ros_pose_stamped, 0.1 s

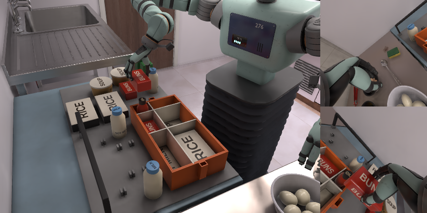R 469 -202 196, 0 0 -100, 97 -25 0, 50, tips 13 6 105, 17 68 105, 3 69 105. L 459 402 251, 0 0 -100, -100 -9 0, 19, tips 13 -23 105, 18 -55 105, 3 -55 105. Base. Camera 937 476 649, -52 -62 -59, -77 64 0
right_pose: {position: {x: 0.4694, y: -0.2020, z: 0.1965}, orientation: {x: 0.791, y: 0.612, z: -0.002, w: 0.001}}
right_gripper: {position: 0.0501}
right_thumb: {thumb_x: 0.0126, thumb_y: 0.0059, thumb_z: 0.1046}
right_index: {index_x: 0.0172, index_y: 0.0685, index_z: 0.1051}
right_middle: {middle_x: 0.0032, middle_y: 0.0688, middle_z: 0.1052}
left_pose: {position: {x: 0.4592, y: 0.4022, z: 0.2506}, orientation: {x: -0.738, y: 0.675, z: -0.001, w: 0.001}}
left_gripper: {position: 0.0193}
left_thumb: {thumb_x: 0.0125, thumb_y: -0.0234, thumb_z: 0.1048}
left_index: {index_x: 0.0177, index_y: -0.0551, index_z: 0.1055}
left_middle: {middle_x: 0.0029, middle_y: -0.0555, middle_z: 0.1048}
base: {forward: 0.0000, left: 0.0000, turn_left: 0.000}

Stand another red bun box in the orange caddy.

right_pose: {position: {x: 0.4827, y: -0.1670, z: 0.2110}, orientation: {x: 0.791, y: 0.612, z: -0.002, w: 0.001}}
right_gripper: {position: 0.0356}
right_thumb: {thumb_x: 0.0136, thumb_y: 0.0257, thumb_z: 0.1026}
right_index: {index_x: 0.0169, index_y: 0.0549, index_z: 0.1031}
right_middle: {middle_x: 0.0034, middle_y: 0.0616, middle_z: 0.1040}
left_pose: {position: {x: 0.4592, y: 0.4022, z: 0.2507}, orientation: {x: -0.737, y: 0.675, z: -0.001, w: 0.000}}
left_gripper: {position: 0.0195}
left_thumb: {thumb_x: 0.0125, thumb_y: -0.0235, thumb_z: 0.1048}
left_middle: {middle_x: 0.0029, middle_y: -0.0556, middle_z: 0.1048}
